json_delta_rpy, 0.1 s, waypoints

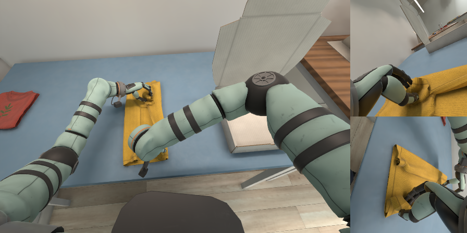R 340 85 25, 9 -50 -86, 59 72 -35, 21, tips 12 23 104, 18 56 106, 3 56 105. L 582 182 30, 8 -46 -88, -69 62 -38, 21, tips 13 -22 104, 18 -56 105, 3 -56 105. Base. Head 5 50. Camera 125 8 572, 55 5 -83, 9 -100 -1

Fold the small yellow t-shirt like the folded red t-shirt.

{"right": {"position": {"x": -0.1, "y": 1.5, "z": 0.2}, "grip": 0.33, "thumb": {"thumb_x": 0.0, "thumb_y": -3.4, "thumb_z": 0.0}, "index": {"index_x": 0.0, "index_y": 2.4, "index_z": 0.0}, "middle": {"middle_x": 0.0, "middle_y": 2.7, "middle_z": 0.0}}, "left": {"position": {"x": -0.1, "y": 1.9, "z": 0.0}, "grip": 0.32, "thumb": {"thumb_x": 0.0, "thumb_y": 2.6, "thumb_z": 0.0}, "index": {"index_x": 0.0, "index_y": -2.3, "index_z": 0.0}, "middle": {"middle_x": 0.0, "middle_y": -2.4, "middle_z": 0.0}}, "base": {"forward": 0.0, "left": 0.1, "turn_left": 0.0}, "head": {"pan": 0.2, "tilt": 0.0}}
